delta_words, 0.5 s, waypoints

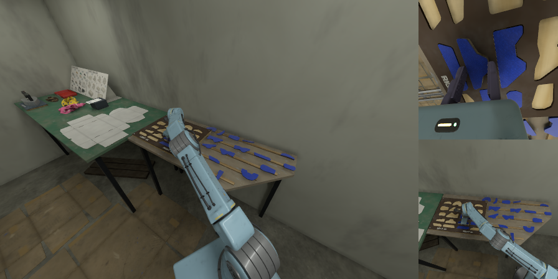R -253 576 774, -29 94 19, 52 -1 86, 39. Head -26 38. Camera 620, 0 62 79, 100 0 0

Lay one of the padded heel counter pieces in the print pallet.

R down 9 tipaway 0 close 3
